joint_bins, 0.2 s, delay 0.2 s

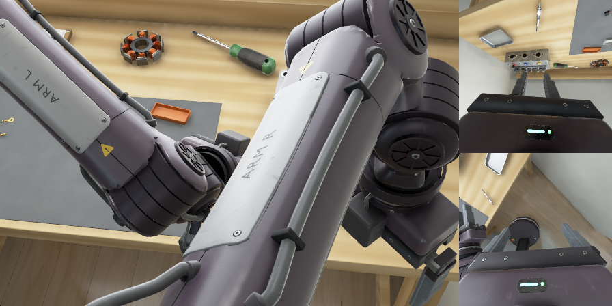R joints 134 26 -136 79 -76 42 132, 565 -243 313, 0 0 -100, 0 -100 0, 110. L joints 115 -13 -127 83 -73 -13 29, 596 -2 192, 68 30 -67, -40 92 0, 34. Torso joints 784. Camera 286 -410 875, 34 51 -79, 80 -60 -4

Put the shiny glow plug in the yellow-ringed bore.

128 128 128 128 128 128 128 255 128 128 128 128 128 128 128 78 124
